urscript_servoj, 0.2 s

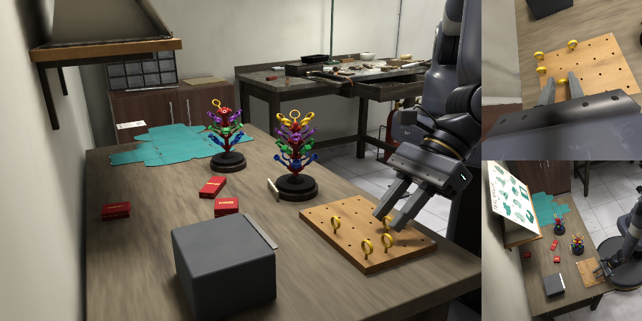R joints -38 51 109 -116 32 -25, 491 201 843, 70 -7 -72, -10 -100 0, 27. Torso joints 521. Base. Camera 918 552 1151, -41 -84 -36, -89 46 -6
servoj([-0.6637, 0.8876, 1.9090, -2.0282, 0.5654, -0.4431])
rq_move(192)
set_torso([0.521])
set_base([0.000, 0.000, 0.0000])

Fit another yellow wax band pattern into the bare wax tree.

servoj([-0.6636, 0.8897, 1.9075, -2.0269, 0.5654, -0.4448])
rq_move(208)
set_base([0.000, 0.000, 0.0001])
